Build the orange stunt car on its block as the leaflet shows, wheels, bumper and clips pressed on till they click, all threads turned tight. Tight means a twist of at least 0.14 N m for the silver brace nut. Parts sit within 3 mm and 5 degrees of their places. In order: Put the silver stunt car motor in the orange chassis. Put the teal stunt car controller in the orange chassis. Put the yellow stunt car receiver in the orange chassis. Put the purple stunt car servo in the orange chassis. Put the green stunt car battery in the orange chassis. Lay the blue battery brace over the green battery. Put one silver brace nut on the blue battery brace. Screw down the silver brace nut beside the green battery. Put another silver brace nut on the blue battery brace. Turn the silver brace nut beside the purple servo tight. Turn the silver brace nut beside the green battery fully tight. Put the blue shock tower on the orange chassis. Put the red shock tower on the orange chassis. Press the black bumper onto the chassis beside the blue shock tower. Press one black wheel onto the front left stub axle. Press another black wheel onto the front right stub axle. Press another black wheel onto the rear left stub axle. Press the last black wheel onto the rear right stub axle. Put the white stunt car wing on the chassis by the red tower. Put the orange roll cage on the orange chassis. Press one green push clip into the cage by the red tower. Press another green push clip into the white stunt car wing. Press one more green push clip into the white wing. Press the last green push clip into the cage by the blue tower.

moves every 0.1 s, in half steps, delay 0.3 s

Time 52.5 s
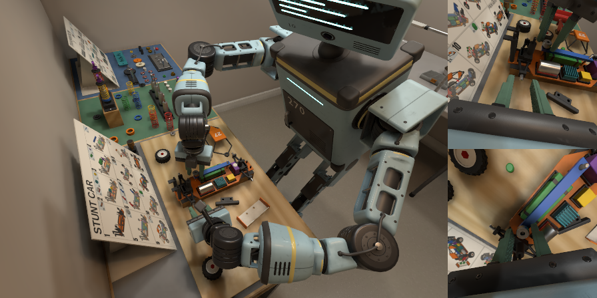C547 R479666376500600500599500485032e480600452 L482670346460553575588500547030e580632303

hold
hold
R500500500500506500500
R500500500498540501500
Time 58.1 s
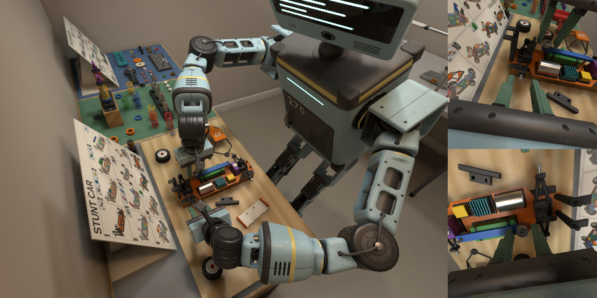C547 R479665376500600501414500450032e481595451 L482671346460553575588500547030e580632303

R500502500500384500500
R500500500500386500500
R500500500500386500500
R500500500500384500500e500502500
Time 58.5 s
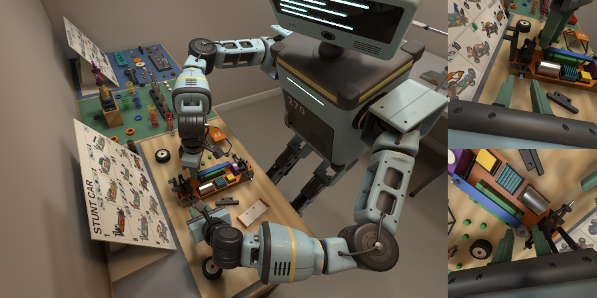C547 R479665376501600500495500400032e481597452 L482670346460553575588500547030e580632303

R500504500500386500500
R500506500500390500500
R500508500502402499500
R500504500500440500500
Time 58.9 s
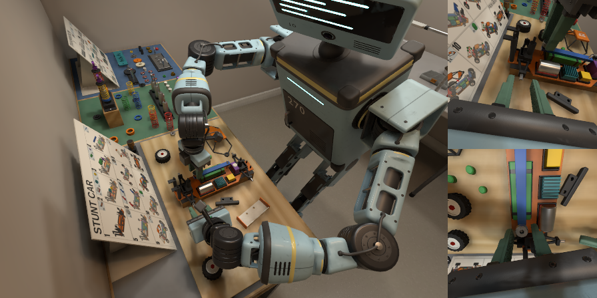C547 R479665376500600500573500432032e480599452 L482670346460553575588500547030e580632303

R500502500500478500500
R500500500
hold
R500500500500502500468
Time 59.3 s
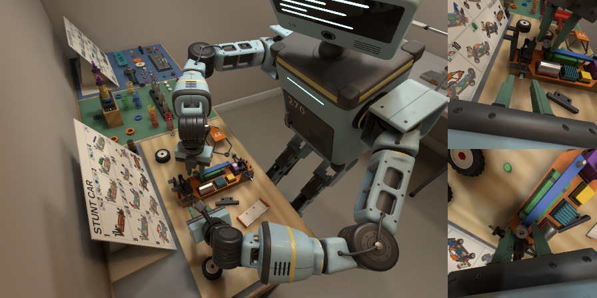C547 R479666376501600500599499483032e480601452 L482671346460553575588500547030e580632303

hold
hold
hold
R500500500500506500500
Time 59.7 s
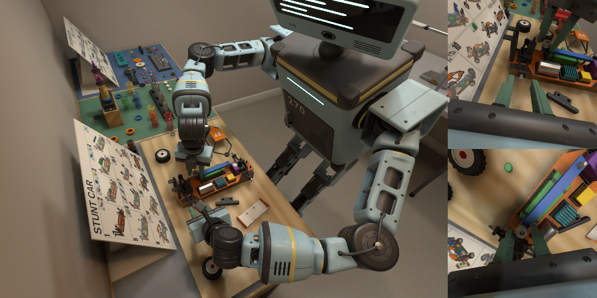C547 R479667376501600500599499483023e480601452 L482670346460553575588500547030e580632303

R500500500500538500500
R500500500500574500500
R500500500500598500500e501488497
R502500499500610500500
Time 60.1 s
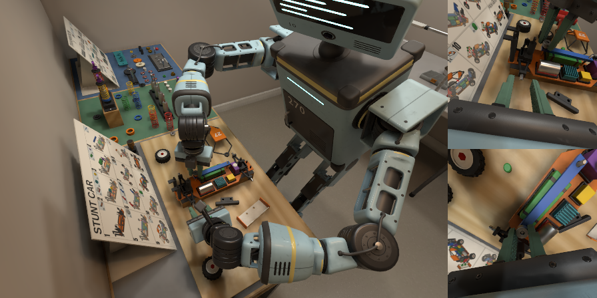C547 R479667376501600500597500477021e480601452 L482670346460553575588500547030e580632303

R502500499500614500500
R502500499501616502500
R500500500501616502500
R500500500500614500500
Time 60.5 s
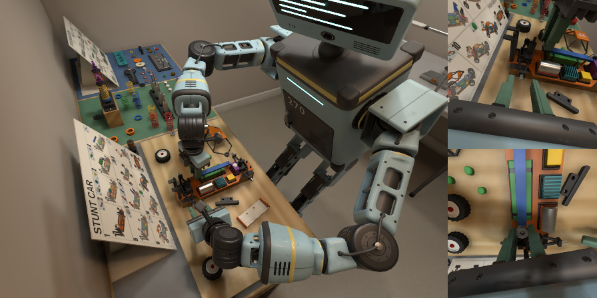C547 R479667376501600500555500417021e480599452 L482671346460553575588500547030e580632303

R500500500500616500500e502488499
R500500500501616502500
R500500500501616502500
R500500500500616500500
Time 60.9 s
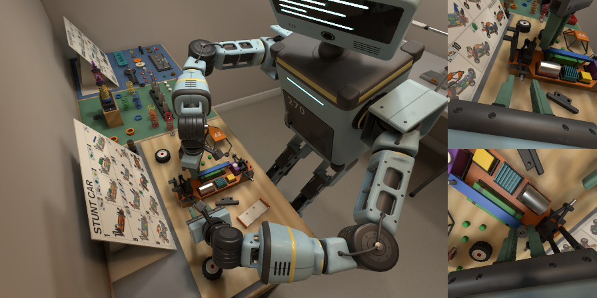C547 R479667376501600500471500404021e480599452 L482670346460553575588500547030e580632303

R499500498500614500500e502490496
R499500498500614500500
R500500500500616500500
R500500500500616500500
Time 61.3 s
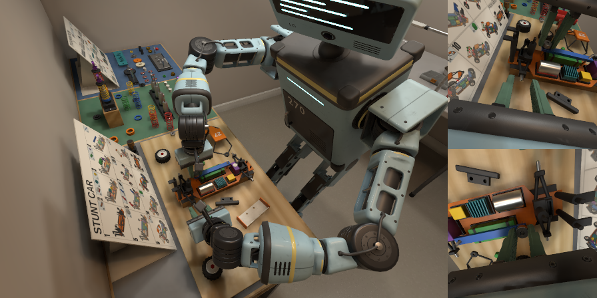C547 R479667376501600500412501452021e481596452 L482670346460553575588500547030e580632303

R500500500500614500500e504482495
R500500500501616502500
R498500501501616502500
R498500501501614502500
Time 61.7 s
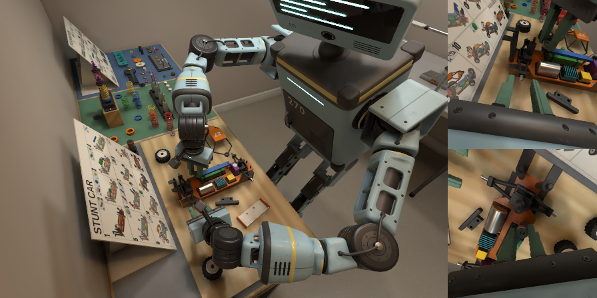C547 R479667376501600500407501536021e481594451 L482671346460553575588500547030e580632303

R498500501501614502500
R498500501500616500500
R500500500500616500500e507482492
R500500500500616500500
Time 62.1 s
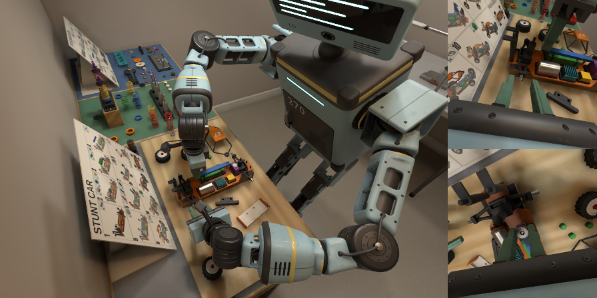C547 R479667376501600500478500598021e482591450 L482670346460553575588500547030e580632303

R500500500500614500500
R500500500500610500500
R500500500500590500500
R500500500500566500500
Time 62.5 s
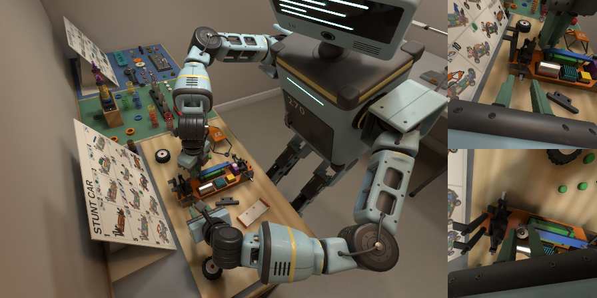C547 R479667376501600500561500579021e483588449 L482670346460553575588500547030e580632303

R500500500500536500500
hold
hold
R501500502500500500512
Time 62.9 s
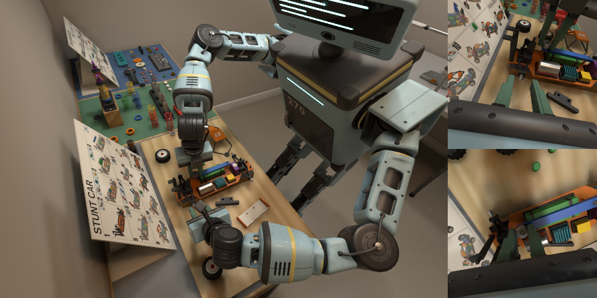C547 R479667376501600500595500530021e484585448 L482671346460553575588500547030e580632303

hold
hold
hold
R499496498
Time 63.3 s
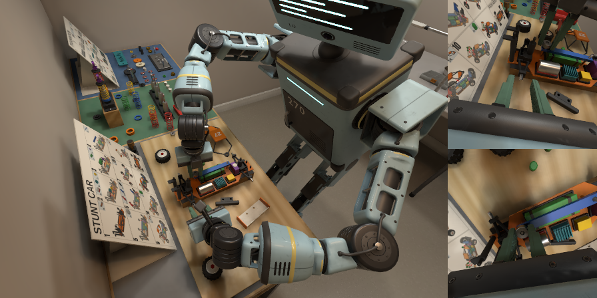C547 R479667376501600500596499528022e485585448 L482671346460553575588500547030e580632303

R499480498e505482497
R498468504500494500500e504476507
R488478528500464500500
R476496555500432500500
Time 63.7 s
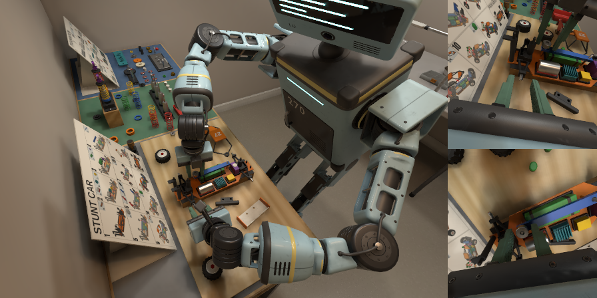C547 R479666376501600500596499528033e485585448 L482671346460553575588500547030e580632303

R466510570500412500500
R464514574500406500500
R467518574502404499500
R467518574502402499500
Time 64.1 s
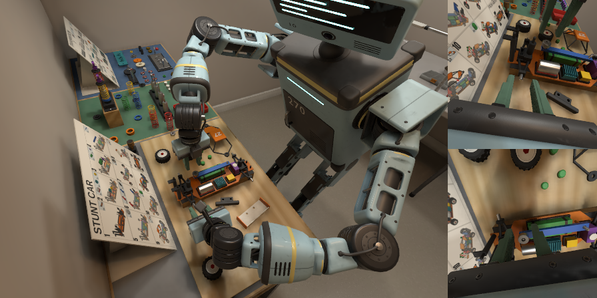C547 R475663384500600500580500560033e483582455 L482671346460553575588500547030e580632303

R467518574500402500500
R465516575500402500500
R468518576500404500500e493514568
R467518574500404500500e497514566
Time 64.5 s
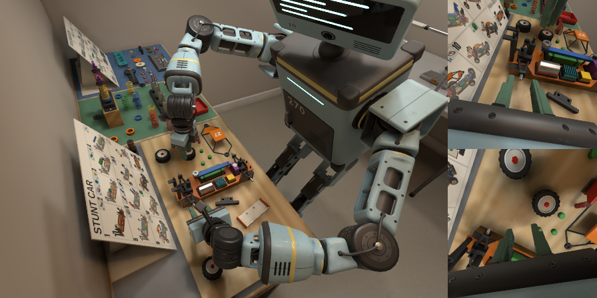C547 R468666400501600500519500598033e477586470 L482671346460553575588500547030e580632303

R467516574500402500500e500512564
R467516574500402500500
R467518574500402500500
R465520575500402500500
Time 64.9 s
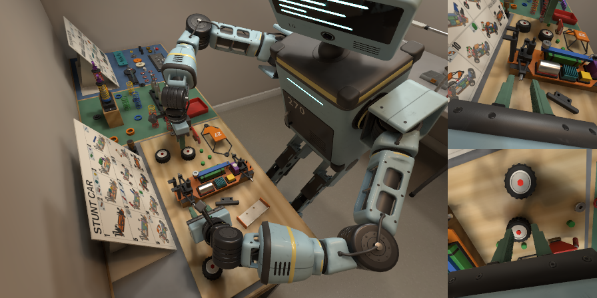C547 R461670415500600500456500590033e475590486 L482671346460553575588500547030e580632303

R465516575500404500500
R467516572500408500500
R475514556500426500500e510506538
R482510538500448500500
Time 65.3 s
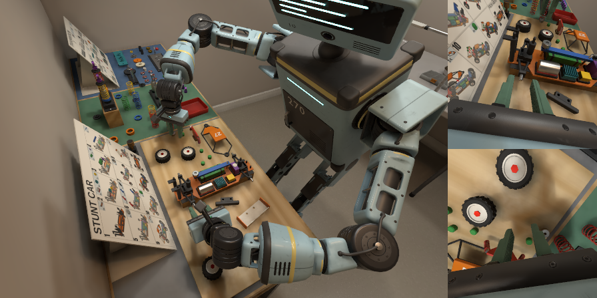C547 R452674433501600499404501528033e476594501 L482671346460553575588500547030e580632303

R492504518502472499500
hold
R500500500
hold
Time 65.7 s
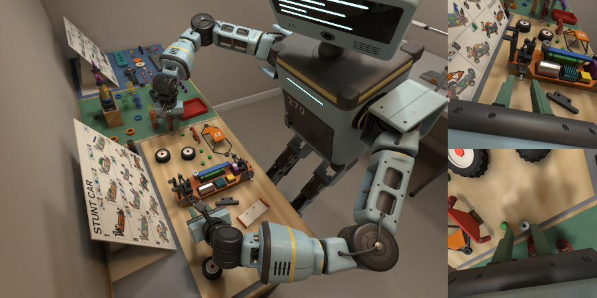C547 R447677444501600499402501479033e479596510 L482670346460553575588500547030e580632303

R498502501
R497512499498500501500
R495524499
R496530500
R500530500
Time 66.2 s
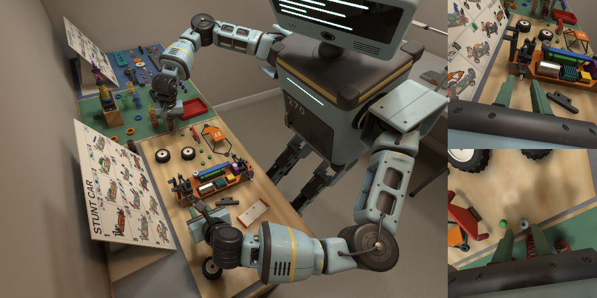C547 R447677444501600500403501478033e479596510 L482670346460553575588500547030e580632303

R502524499
R500514500501498502468
R500506500
R500502500500500500500
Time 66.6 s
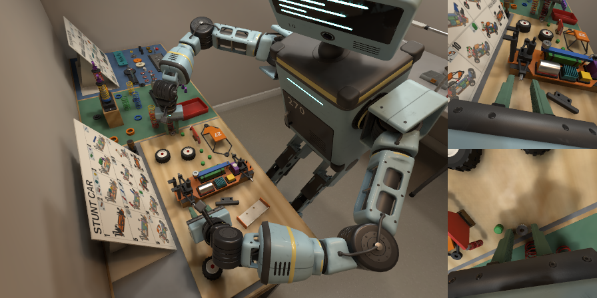C547 R446683444501600499403501478033e478599509 L482671346460553575588500547030e580632303

hold
R500498500
R500484500
R504468495498494501500
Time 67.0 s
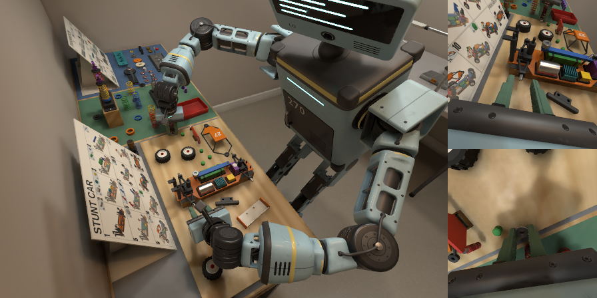C547 R446684444500600500403500477021e478600509 L482670346460553575588500547030e580632303

R528466472498458501500
R555472450500420500500e495484480
R568474438502400499500e492480466
R572474433500394500500e492482461
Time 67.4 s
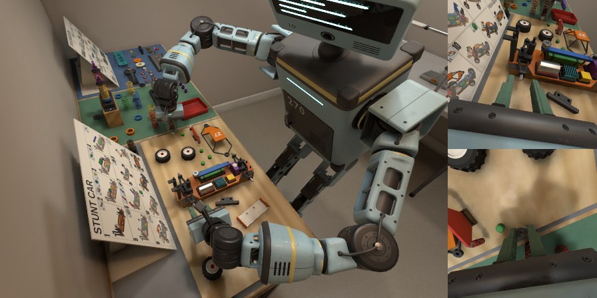C547 R447680443500600499404500471021e478598510 L482670346460553575588500547030e580632303

R572476433500394500500e491486457
R571474434500394500500e492486449
R573476435500392500500e493490447
R572474433500392500500e495486438
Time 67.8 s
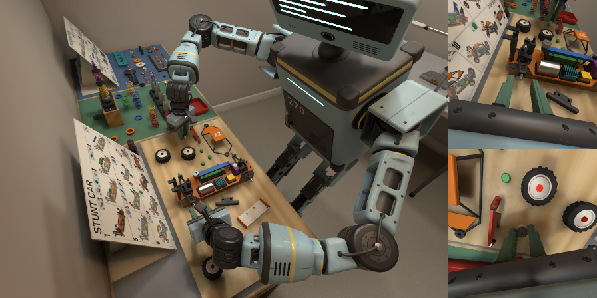C547 R463674430500600499451499413021e477595503 L482671346460553575588500547030e580633303

R572474433500394500500e497484435
R572474433500394500500
R573476435500392500500
R573476435500392500500
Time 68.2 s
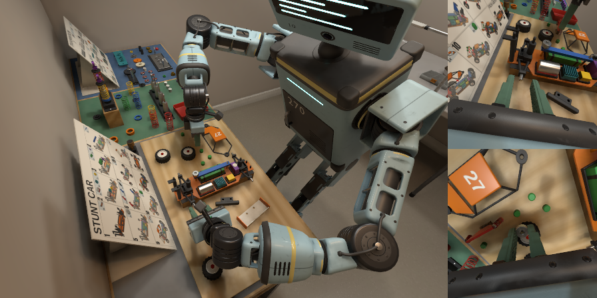C547 R477670417500600500520500402021e475592491 L482671346460553575588500547030e580632303

R572476433500392500500e509492423
R569478435500396500500e513490426
R558482448500416500500e515494434
R540490465500440500500
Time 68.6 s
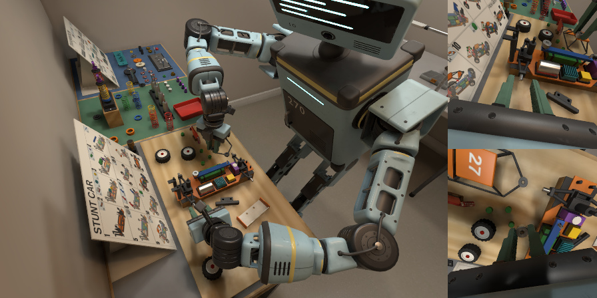C547 R493664403500600499586500448021e476590476 L482671346460553575588500547030e580632303

R520498482500468500500
hold
hold
hold
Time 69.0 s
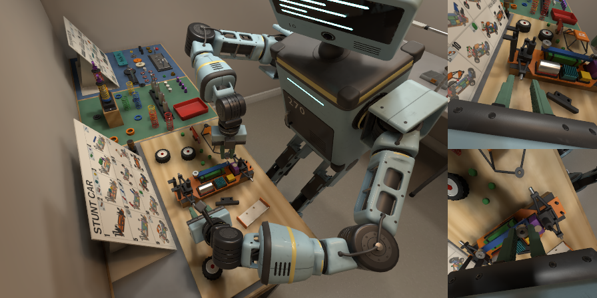C547 R506660391500600500599500513021e478588462 L482671346460553575588500547030e580632303

R500506500 L494512513502500499500
R502512499502500499500 L485524527
R500518500 L479530535
R500522500 L479528535
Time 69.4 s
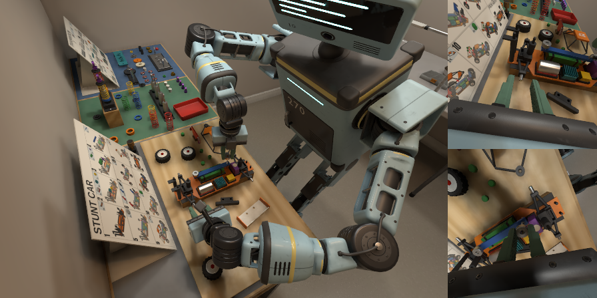C547 R506660391500600500599500514021e479589461 L481671346460553575588500547030e580632303

R500522500 L486520529e485504513
R500518500 L494510513
R500510500 L498502504
hold
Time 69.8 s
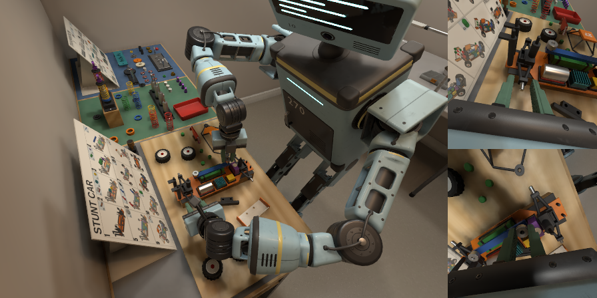C547 R507664391501600501599499514021e478591460 L477677354461553575588499547030e576636307

hold
hold
L499500498500500500470
hold
hold
